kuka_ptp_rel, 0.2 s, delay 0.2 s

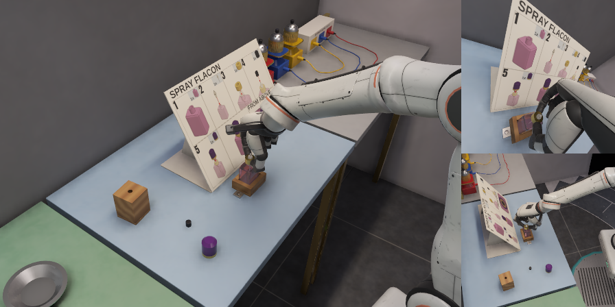R joints 8 8 117 -42 28 43, 629 -108 81, 0 0 -100, 87 -50 0, 9, tips 22 44 155, 28 85 156, 9 63 99, -14 58 89, -31 58 80. Torso joints 461. Camera 48 522 800, 56 -53 -63, -67 -74 2

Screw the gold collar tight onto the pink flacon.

GRIP(15.8)
SET_thumb({thumb_x -1.9, thumb_y -8.7, thumb_z 1.8})
SET_index({index_x -0.1, index_y 7.8, index_z 1.6})
